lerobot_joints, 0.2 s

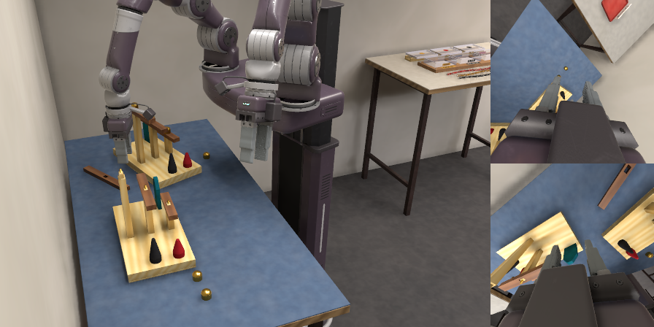R joints -13 42 9 104 -1 24 49, 449 -98 187, 0 0 -100, -57 -82 0, 48. L joints 35 1 14 124 -2 21 76, 352 393 361, 27 20 -94, 90 31 32, 46. Torso joints 812. Base. Camera 901 1131 845, -51 -71 -48, -81 58 -1
{"right_j1.pos": -13.3, "right_j2.pos": 42.4, "right_j3.pos": 9.3, "right_j4.pos": 103.8, "right_j5.pos": -0.6, "right_j6.pos": 24.3, "right_j7.pos": 48.8, "right_grip.pos": 51, "left_j1.pos": 34.7, "left_j2.pos": 1.3, "left_j3.pos": 14.5, "left_j4.pos": 124.2, "left_j5.pos": -1.5, "left_j6.pos": 20.6, "left_j7.pos": 76.5, "left_grip.pos": 49, "t1.pos": 811.7, "forward.pos": 0.0, "left.pos": 0.0, "turn_left.pos": 0.0}

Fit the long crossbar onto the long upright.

{"right_j1.pos": -11.5, "right_j2.pos": 43.2, "right_j3.pos": 10.2, "right_j4.pos": 103.8, "right_j5.pos": -8.4, "right_j6.pos": 23.5, "right_j7.pos": 40.0, "right_grip.pos": 51, "left_j1.pos": 34.7, "left_j2.pos": 1.3, "left_j3.pos": 14.5, "left_j4.pos": 124.2, "left_j5.pos": -1.6, "left_j6.pos": 20.6, "left_j7.pos": 76.6, "left_grip.pos": 49, "t1.pos": 811.7, "forward.pos": -0.2, "left.pos": 0.3, "turn_left.pos": 0.0}
